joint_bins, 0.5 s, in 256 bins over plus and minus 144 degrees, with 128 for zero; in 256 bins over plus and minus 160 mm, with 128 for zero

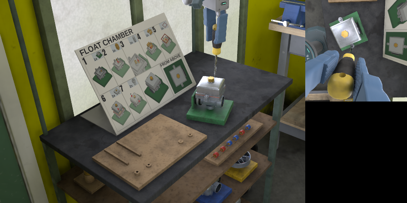R joints -5 16 80 0 84 124, 556 47 254, -2 0 -100, 87 -48 -2, 32. Torso joints 53. Base. Camera 39 1119 745, 50 -69 -52, -83 -55 -7

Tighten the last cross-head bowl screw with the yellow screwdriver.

128 127 129 128 128 152 0 128 128 128 128
